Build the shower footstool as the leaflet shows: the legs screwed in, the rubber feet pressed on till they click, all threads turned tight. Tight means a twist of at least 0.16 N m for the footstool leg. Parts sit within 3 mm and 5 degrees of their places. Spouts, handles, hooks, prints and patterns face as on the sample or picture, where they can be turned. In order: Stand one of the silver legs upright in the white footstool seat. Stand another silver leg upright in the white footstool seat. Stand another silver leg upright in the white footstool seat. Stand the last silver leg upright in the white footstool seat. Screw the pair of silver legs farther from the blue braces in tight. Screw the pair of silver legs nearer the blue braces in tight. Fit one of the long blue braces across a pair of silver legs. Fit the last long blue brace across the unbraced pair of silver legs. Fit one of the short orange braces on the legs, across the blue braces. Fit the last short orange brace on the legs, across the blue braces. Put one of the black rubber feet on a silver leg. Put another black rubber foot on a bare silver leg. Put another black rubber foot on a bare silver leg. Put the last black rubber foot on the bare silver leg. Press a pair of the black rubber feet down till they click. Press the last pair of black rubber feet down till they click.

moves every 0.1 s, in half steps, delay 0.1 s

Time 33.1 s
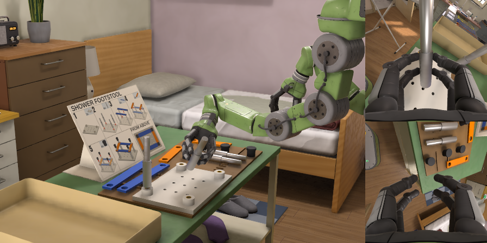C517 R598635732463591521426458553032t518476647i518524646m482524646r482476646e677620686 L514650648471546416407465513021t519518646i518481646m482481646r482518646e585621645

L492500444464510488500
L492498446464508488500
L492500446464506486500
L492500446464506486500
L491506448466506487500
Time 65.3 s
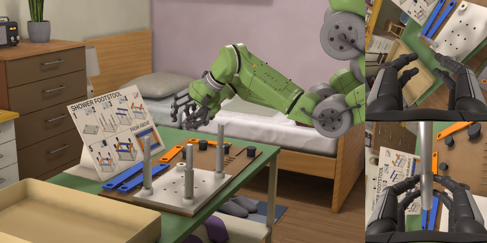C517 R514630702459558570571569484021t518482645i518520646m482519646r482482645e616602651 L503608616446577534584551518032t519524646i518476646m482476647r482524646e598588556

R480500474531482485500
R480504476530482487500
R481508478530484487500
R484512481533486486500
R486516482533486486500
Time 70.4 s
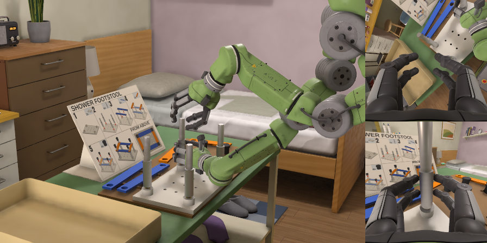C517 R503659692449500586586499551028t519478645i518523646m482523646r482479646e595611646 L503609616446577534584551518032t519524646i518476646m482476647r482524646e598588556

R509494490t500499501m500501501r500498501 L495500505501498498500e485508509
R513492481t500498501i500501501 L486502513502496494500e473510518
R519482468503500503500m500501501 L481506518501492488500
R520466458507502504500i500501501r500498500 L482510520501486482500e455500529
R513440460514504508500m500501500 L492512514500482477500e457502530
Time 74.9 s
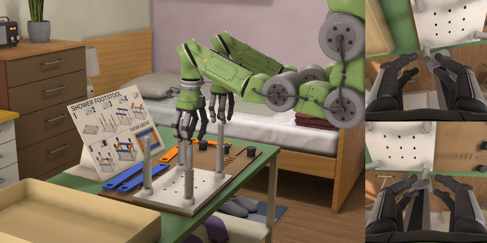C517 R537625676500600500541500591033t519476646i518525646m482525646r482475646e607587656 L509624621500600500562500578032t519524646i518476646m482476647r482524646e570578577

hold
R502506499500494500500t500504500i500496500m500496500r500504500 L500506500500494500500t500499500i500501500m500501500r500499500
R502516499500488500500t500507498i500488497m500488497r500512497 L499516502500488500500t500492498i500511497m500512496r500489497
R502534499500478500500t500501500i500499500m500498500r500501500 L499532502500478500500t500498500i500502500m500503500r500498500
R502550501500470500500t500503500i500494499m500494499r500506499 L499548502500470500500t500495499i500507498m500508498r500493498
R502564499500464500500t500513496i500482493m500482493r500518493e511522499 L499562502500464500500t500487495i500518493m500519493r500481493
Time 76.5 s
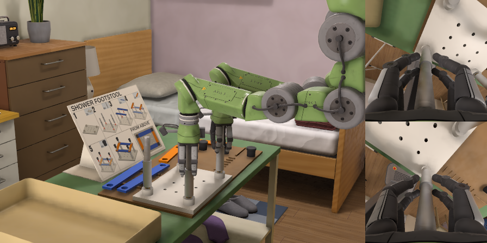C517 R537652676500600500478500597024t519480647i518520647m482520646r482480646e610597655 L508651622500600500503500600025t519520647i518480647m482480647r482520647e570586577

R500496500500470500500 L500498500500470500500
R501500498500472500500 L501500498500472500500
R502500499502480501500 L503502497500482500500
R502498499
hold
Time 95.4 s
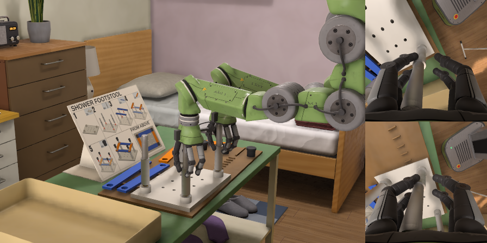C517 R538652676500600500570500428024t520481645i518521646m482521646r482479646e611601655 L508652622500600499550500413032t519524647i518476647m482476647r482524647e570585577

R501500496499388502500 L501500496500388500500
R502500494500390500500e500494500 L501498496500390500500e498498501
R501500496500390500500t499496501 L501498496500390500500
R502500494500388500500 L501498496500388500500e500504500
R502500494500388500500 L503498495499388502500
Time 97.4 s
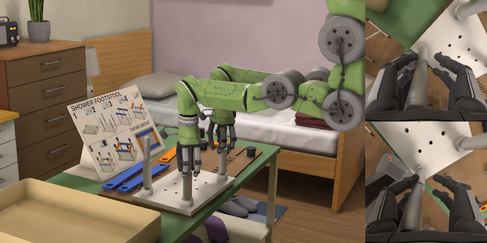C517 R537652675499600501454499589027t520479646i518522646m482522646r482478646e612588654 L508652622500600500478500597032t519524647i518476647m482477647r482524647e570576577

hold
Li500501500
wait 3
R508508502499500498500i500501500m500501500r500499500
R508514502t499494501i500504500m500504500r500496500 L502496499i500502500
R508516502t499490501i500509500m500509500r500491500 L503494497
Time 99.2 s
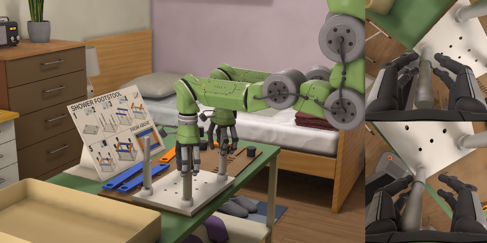C517 R538652676500600500454500589050t518466647i518533646m482533646r482467646e612588654 L507650620500600500478500598032t519524647i518476647m482477647r482524647e570576576

R510492486
R508496486
R507498488
hold
hold
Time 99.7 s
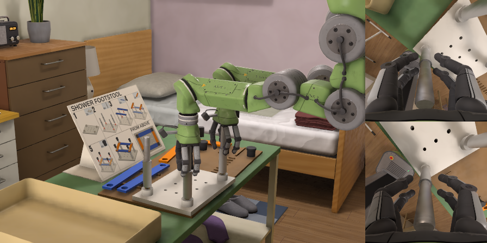C517 R540651672500600500454500589050t518466647i518533646m482533646r482467646e614587653 L507650620500600500478500598032t519524647i518476647m482477647r482524647e570576576

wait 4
L501500496
hold
hold
hold
R499500496t500505500i500495500m500496500r500505500e496510501 Lt500495500i500505500m500505500r500495500e498498501
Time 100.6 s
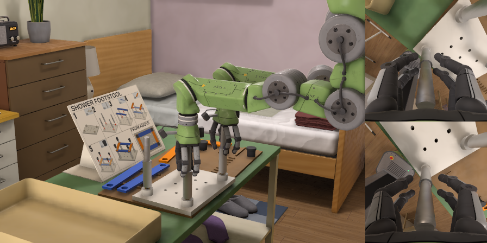C517 R540651673500600500454500589050t518466647i518533646m482533646r482467646e615587653 L507650620500600500478500598032t519524647i518476647m482477647r482524647e570576576

R496502493e494512500 Le496508501
Rt500505500m500495500r500505500e494506500 L502500499501500498500t500495500i500505500m500505500r500495500
Rt500505500i500495500m500496500r500505500 Lt500495500i500506500m500505500r500495500
Rt500505500i500495500m500496500r500505500 Lt500495500i500505500m500505500r500495500
Rt500505500m500496500r500505500 L502498499t500495500i500506500m500505500r500495500
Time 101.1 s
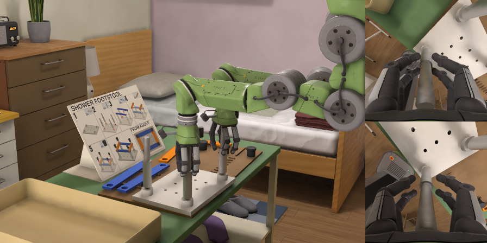C517 R539651672500600500454500589041t518472647i518528646m482529646r482471647e614589653 L507650620500600500478500598022t519519647i518481647m482481647r482519647e570576576

Rt500505500i500495500m500496500r500505500 Lt500495500i500506500m500505500r500495500
Rt500505500i500495500m500496500r500505500 Lt500495500i500506500m500505500r500495500
Rt500505500m500496500r500505500 Lt500495500i500506500m500505500r500495500
Rt500505500i500495500m500496500r500505500 Lt500495500i500506500m500501500r500495500
Rt500505500i500495500m500496500r500505500 Lt500495500i500506500r500500499
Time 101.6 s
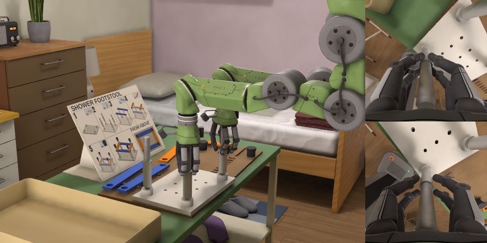C517 R539651672500600500454500589024t518480647i518521646m482522646r482479647e614589653 L507650620501600500478500598004t519510647i518490647m482488647r482512647e570576576

Rt500505500m500496500r500505500 Lt500498499i500504498m500505498r500496498
Rt500505500i500495500m500496500r500505500 Lt500496497i500508495m500511496r500491496
Rt500505500i500495500m500496500r500505500 Lt500494496i500511494m500513495r500488495
Rt500505500m500496500r500505500 Li500510495
Rt501500500i500495500m500496500r500505500
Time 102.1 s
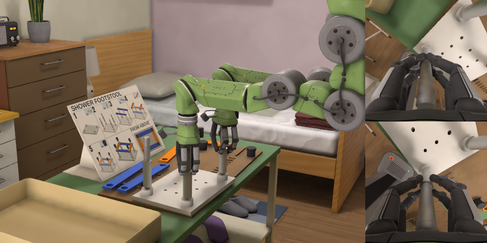C517 R539652672500600500454500589011t518487647i518514647m482517646r482486647e614589653 L507651619501600500478500598000t519507646i518494646m482490647r482511646e570576576

Rt500499499i500500499m500496500r500505500 Lr500489496
Rm500496500r500505500 Lm500511495
Ri500501500m500496501r500505500 Li500510495m500512495r500488495
R502498499498502499500m500496500r500505500 L500498500499502502500
R502500499500516500500i500501500m500495500 L500498500499516502500
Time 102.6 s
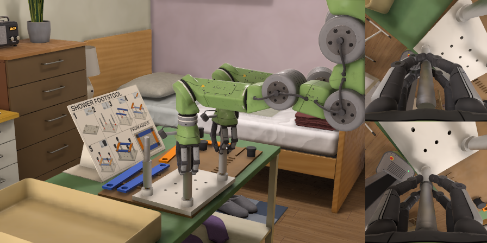C517 R539652672500600500454500589010t518487646i518514646m482511647r482492647e614589653 L507651619501600500478500598000t519506646i518494646m482490646r482510646e570576576

R502500501500536500500m500494500 L500500500500536500500t499493497i500511494m500513494r500487494
R502500501500568500500i500499500m500497500 L502500501500568500500i500513494m500514494r500486494
R500500500500596500500t500504499i500493498m500494497r500507497 L500500500500596500500t500492496m500514493r500485493
R501500498500610500500t500508497i500488496m500490494r500513494 L500498500500610500500
R502500499501614498500t500511496i500485494m500486492r500517491 L502498499500612500500r500486494
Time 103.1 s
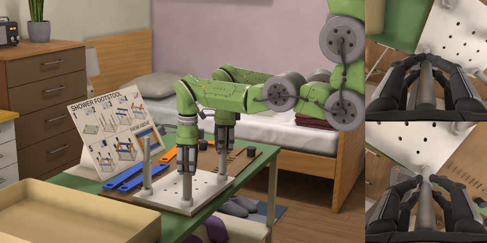C517 R539652672500600500499500600010t518486646i518513646m482508647r482495647e614591653 L507651620500600500524500597000t519506645i518494646m482492646r482509646e570578576

R502498501501614498500 L502498501500614500500
R502498501500614500500m500486493 L502498501500614500500m500513494
R502498501502612501500t500509496r500516492 L502498499501614498500
R502498501500612500500 L502498499501614498500
R502498501500614500500 L501498498500612500500
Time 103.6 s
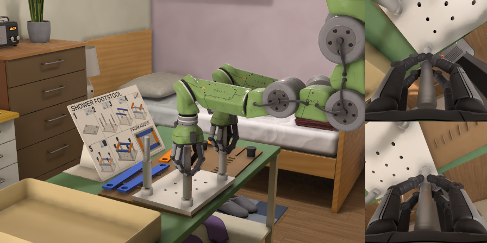C517 R539652672500600500580500559004t519489646i518509645m482507646r482496647e614596653 L507651620500600500593500538000t519505645i518494646m482493645r482508646e570582576

R502498499501614498500 L502498499500612500500
R502498499501612498500 L502498499500614500500
R502498501501612498500 L501498498500614500500
R502498501501614498500 L501498496500614500500
R504498501502614499500 L501498496500614500500
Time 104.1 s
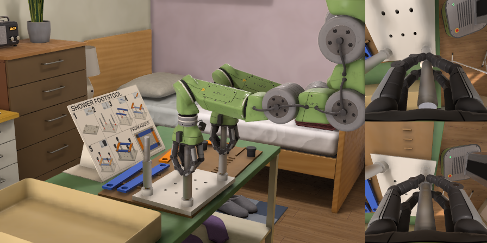C517 R539652672500600499592500461001t519490645i518508645m482507646r482496647e613601653 L507651620500600500579500439000t520506645i518494646m482494645r482508646e570586576

R504496501502614499500 L501498496500614500500
R504498501501614498500 L501498496499612502500
R504498501500614500500 L501498496499612502500
R504496501500614500500 L501498498500614500500
R504496501501614498500 L501496498500614500500
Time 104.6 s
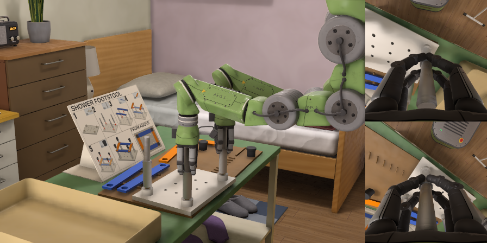C517 R539652671500600499512499401001t519492645i518508645m482508646r482497646e612607654 L507651620500600500487500401000t520505645i518494646m482494645r482507646e571590576

R504498501501612498500i500488495m500484493 L501498496500612500500
R502498501501612498500 L501498496499612502500
R502496501501614498500 L501498498499614502500i500514493
R502496501501614498500 L501498498500614500500
R502498501500612500500 L501498498500614500500
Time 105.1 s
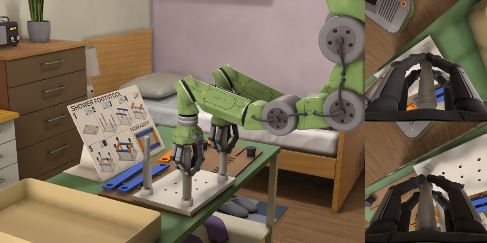C517 R539652672500600500414500449001t519492645i518509645m482508646r482497646e611611654 L507651620500600500404500472000t520505645i518494646m482494645r482507646e570594576

R502498501500612500500e498504501 L501498498500614500500
R502496501500614500500 L501498498500612500500
R502496499500614500500e498498501 L501496498500612500500
R502498499500608500500 L501498498502608501500
R502500499500582500500 L502500499502584501500
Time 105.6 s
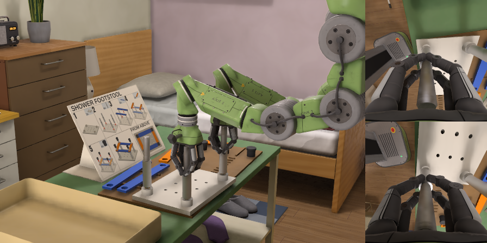C517 R539652672500600500408500539001t519491645i518508645m482508646r482497646e610613654 L507651620501600500420501560000t520505645i518494646m482494645r482507646e570597576

R502500499500554500500 L502500499500554500500
R502498501500526500500t499506498i500491496m500487494r500512493 L502498501500526500500t499494498i500512495m500509496r500490496
Rt499504499i500493497m500489496r500510495 Lt499496498i500509496m500507497r500492496
hold
Rr500512495 L502500501500500500500t499495498i500510496m500508497r500491496
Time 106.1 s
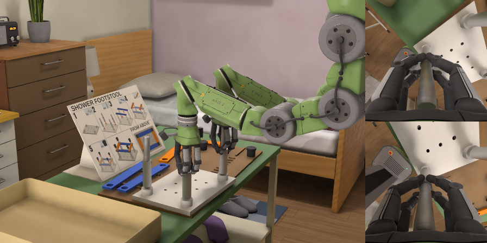C517 R539652672500600500442500581001t519491646i518508645m482507646r482496647e610614654 L507651619501600500464500593000t520506645i518494646m482494645r482508646e570599576

Rm500489495
R501500498i500494497 Lt499495498
R501502498t499501499i500499499m500495497r500504497 L502502499t499501499i500504497m500502498r500497498
R502506499t499492500i500508500m500507499r500491499 L502506499t499511500i500492499m500491500r500508500
Rt499487501i500515501m500515500r500481500 Lt499517501i500484500m500484501r500515501
Rt499486502i500516502m500515501r500479501 L502504501t499518502i500482502m500482502r500516502
Rt500490501i500512501m500511501r500480501 Li500484501r500513501
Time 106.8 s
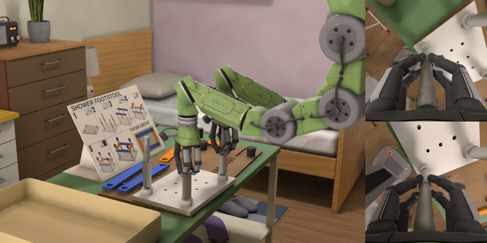C517 R539653672500600500441500581013t518484646i518513645m482513646r482491645e610615654 L507652619501600500464500593010t519514645i518489645m482487645r482513645e570599576

Rt500497500i500505500r500492500 Lt500503500i500494500m500495500r500505500
R502498499i500501500r500499500 Li500499500m500499500
Lt500499500
R502498499500498500500e500488500 L501498498500498500500e500488500
R503494497500484500500e500488500 L498494499500484500500e498486499
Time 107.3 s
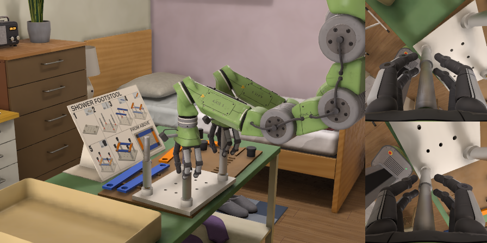C517 R539653672500600500441500581032t518476647i518524646m482523647r482475647e610615654 L507652620501600500464500593032t518524646i518476646m482476646r482524646e570599576

R503490497500466500500 L498490499499464502500
R505494497500434500500 L501494498500434500500
R505496497500406500500 L502496499500408500500
R502498499499394502500 L502498499500394500500
R501498498499394502500 L502498501499392502500
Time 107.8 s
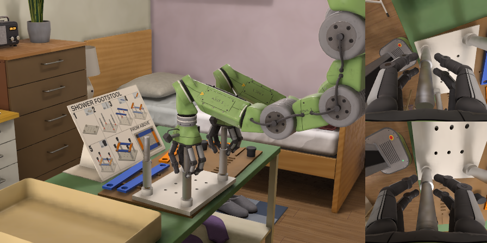C517 R539652671500600500411500546032t518476647i518524646m482523647r482476647e611612654 L506651620501600500426501567032t518524647i518476646m482476647r482524646e569596576

R502498499500392500500 L501498498499392502500
R502498499500392500500 L502500499500392500500
R502498501500392500500 L502498499500392500500
R502500499500392500500 L502498499500392500500
R501498498499392502500 L502498501502392501500
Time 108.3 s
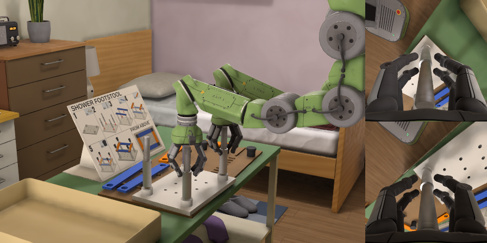C517 R539652671500600500408500460032t518476647i518524646m482523647r482476647e612609654 L506651620500600500401500484032t518524647i518476646m482476647r482524646e570592576

R502498499499392502500 L501500498500392500500
R502498501499392502500 L501498498500392500500
R502500499500392500500 L502498499500392500500
R501498498502392501500e502478499 L502498499500392500500e500492500
R502498499499392502500 L502498499500392500500
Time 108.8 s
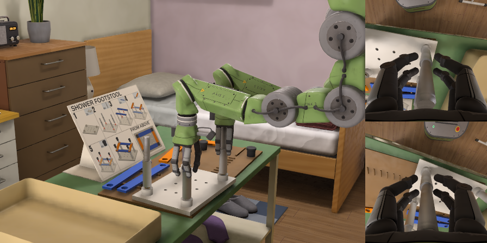C517 R539652671500600499494499400032t518476647i518524646m482523647r482476647e613605653 L506651620500600500469500405032t518524647i518476646m482476647r482524646e570587576

R502498501499392502500 L500498500499392502500
R502500499499392502500 L502500499500392500500
R501498498499392502500 L502498499500392500500
R502500499502392501500 L502500499500392500500
R502498501502392501500 L502500501500392500500
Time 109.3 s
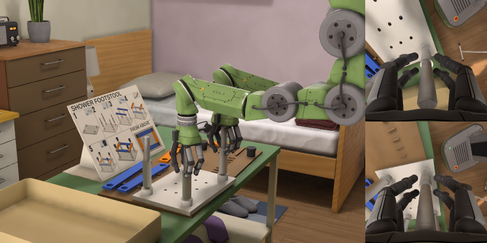C517 R539652671500600499581499441032t518476647i518524646m482523647r482476647e613600653 L506651620501600500563499423032t518524647i518476646m482476647r482524646e570584576

R502498499499392502500 L502498499500392500500
R502498499499392502500e502494501 L501498498499392502500e500496500
R502500499500392500500 L501498498499392502500
R501498498500392500500e496496501 L502500499500392500500e500498500
R501498498499392502500 L502498499500392500500e500504500
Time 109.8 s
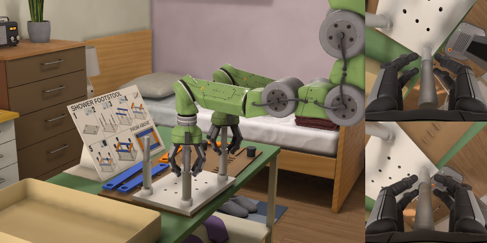C517 R539652671500600500593500536032t518476647i518524646m482523647r482476647e614597653 L506651620500600500599500511032t518524647i518476646m482476647r482524646e569581576

R502498499499392502500 L502498499500392500500
R502498499500392500500 L502498499499392502500e500502500
R502500499500392500500 L502500499499392502500
R502498501499394502500e498494499 L502498499500394500500e498498499
R502498501499404502500 L502498499500402500500
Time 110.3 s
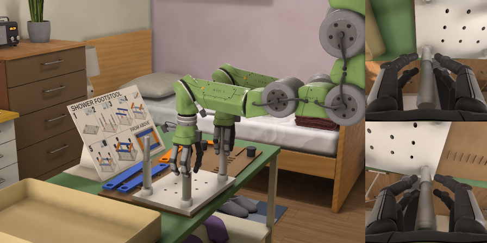C517 R539652671501600500520500598032t518476647i518524646m482523647r482476647e614594653 L506651620500600500544500590032t518524647i518476646m482476647r482524646e570581576

R502498499500414500500 L500498500500414500500
R502498499500432500500 L502498501500432500500
R502500499500464500500 L502498499499462502500
R502500499500488500500
Re498496499 Le498492499
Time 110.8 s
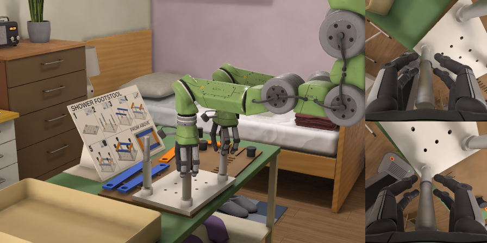C517 R539652671500600500454500589032t518476647i518524646m482523647r482476647e614592653 L506651620500600500478500597032t518524647i518476646m482476647r482524646e569579576

hold
hold
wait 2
Rt500502500i500499500m500498500r500502500 Lt500498500i500501500m500501500r500499500
Rt500505500i500495500m500495500r500505500 Lt500495500i500505500m500505500r500495500
Rt500505500m500495500r500505500
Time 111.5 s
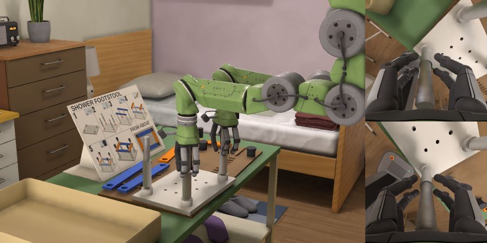C517 R539652671500600500454500589031t518476647i518524646m482523647r482476647e614591653 L506651620500600499477500597031t518523647i518476646m482476647r482524646e569578576

Rt500505500i500495500m500495500r500505500 Lt500495500i500505500m500505500
R501498498t500505500i500495500m500494500r500505500 Lt500495500i500505500m500505500r500495500
Rt500505500i500495500m500495500r500505500 Lt500495500i500505500m500505500
Rt500505500i500495500m500494500r500505500 Lt500495500i500505500m500505500r500495500
Rt500505500i500495500m500494500r500505500 Lt500495500i500505500m500505500r500495500
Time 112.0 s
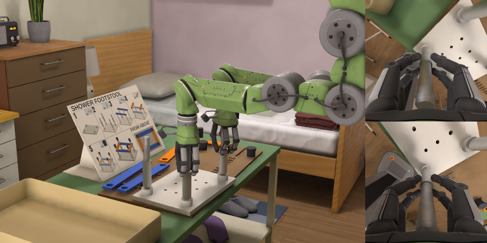C517 R539652671500600500454500589018t518484647i518517647m482516647r482483647e614591653 L506651620500600499477500597018t518516647i518483646m482482647r482518646e569578576

Rt500505500i500495500m500494500r500505500 Lt500495500i500505500m500505500r500495500
Rt500501500i500495500m500494500r500505500 Lt500495500i500505500m500505500r500495500
Ri500500499m500494500r500505500 Lt500495500i500505500m500501500r500495500
Rr500506500 Lt500495500i500505500r500499500
Rt500502499i500498499m500498499r500503499 Li500505500
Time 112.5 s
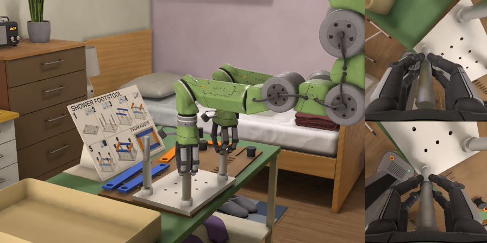C517 R539652671500600500454500589009t518488647i518513647m482509647r482491647e614591653 L506651620500600499477500597002t518508647i518490647m482488647r482512647e569578576

Rt500506498i500491498m500494497r500505497 Lt500499499i500502499m500504499r500497499
Rt500509496i500486495m500489494r500509494 Lt500495497i500507496m500510496r500491496
Ri500487495r500509495 Lt500493496i500510494m500513495r500487495
Rt500507497m500489495 Li500510495r500488495
R502498499500514500500i500489496r500508497 L502500499502512501500e498510499
R502500499500532500500e498506501 L502500499502530501500e498520499
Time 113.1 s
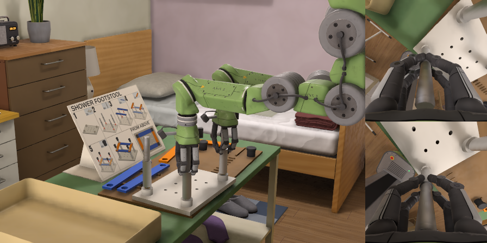C517 R539652671500600500455500589004t519490646i518511646m482506646r482494645e614591653 L506651620500600500478500598000t519505646i518493646m482489646r482509646e569578576

R502500499500562500500 L501500498500562500500i500510496m500511495
R502500499500592500500 L501500498500594500500i500509496m500510496
R502500499500608500500t500508497i500488495m500487494r500510495 L500500500500610500500i500510496m500510496
R502500499500612500500t500509496i500487494m500486493r500512494 L500500500500612500500t499493497i500511495m500511495r500488495
R502500499500614500500i500486494r500513494 L501500498500612500500t499492496i500513494m500512494r500486494
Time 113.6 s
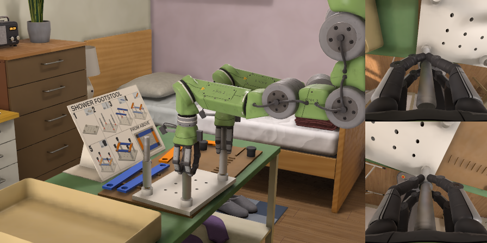C517 R539652671500600500526500597003t519490646i518509646m482506646r482494645e614595653 L506651620500600500549500587000t519505646i518493646m482491646r482509646e570582576

R502500499501614498500t499509496m500486493 L502500499500614500500m500513494
R502498499501614498500 L502498499500614500500
R502498499500612500500 L502498499500614500500
R502498501500612500500e498508501 L501498498500614500500e498506499
R502498501501614498500 L502498499500612500500
